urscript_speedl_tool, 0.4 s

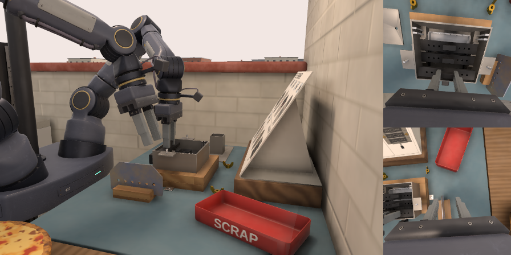R -91 151 637, 33 94 -9, -29 1 -96, 42. L -68 213 838, -2 100 0, -29 0 -96, 30. Camera 1154, 0 20 98, 100 -1 0

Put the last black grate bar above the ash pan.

speedl(in_tool([0.000, 0.000, 0.000, 0.00, 0.00, 0.00]), a=5) # right
rq_move(158) # right
speedl(in_tool([0.008, -0.002, 0.039, -0.01, 0.01, 0.00]), a=5) # left
rq_move(255) # left
